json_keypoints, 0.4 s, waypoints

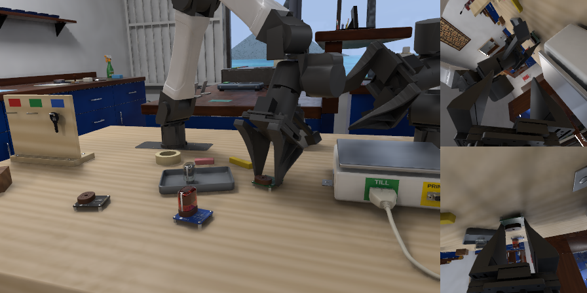R 290 -28 14, 49 -26 -83, 46 89 -1, 39. L 205 99 122, 51 -84 -17, 58 48 -65, 75. Camera 845 25 221, -94 -24 -26, -24 97 -3
{"right": {"points": [231.0, 3.3, 113.4, 276.8, -54.0, 14.0, 303.5, -1.6, 13.5]}, "left": {"points": [143.7, 200.3, 142.0, 232.8, 122.2, 90.9, 177.5, 76.2, 152.8]}}

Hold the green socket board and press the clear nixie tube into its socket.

{"right": {"points": [229.4, 1.0, 113.6, 271.5, -64.6, 15.2, 305.0, 1.2, 13.3]}}
